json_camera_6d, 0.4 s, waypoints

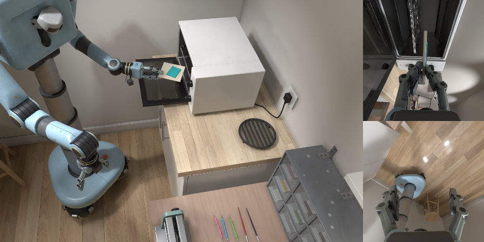R -335 210 1150, -12 58 80, -55 63 -54, 104. L -97 -228 1470, 99 15 -2, 8 -62 -78, 6. Camera 2026, 4 -63 -77
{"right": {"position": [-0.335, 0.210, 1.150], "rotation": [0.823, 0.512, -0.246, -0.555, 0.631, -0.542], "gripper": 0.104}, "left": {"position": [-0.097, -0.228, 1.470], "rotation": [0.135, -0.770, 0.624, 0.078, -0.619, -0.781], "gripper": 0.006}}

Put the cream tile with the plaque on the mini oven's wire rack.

{"right": {"position": [-0.334, 0.210, 1.150], "rotation": [0.823, 0.512, -0.246, -0.555, 0.631, -0.543], "gripper": 0.104}, "left": {"position": [-0.022, -0.259, 1.511], "rotation": [-0.154, -0.778, 0.609, 0.087, -0.625, -0.776], "gripper": 0.000}}
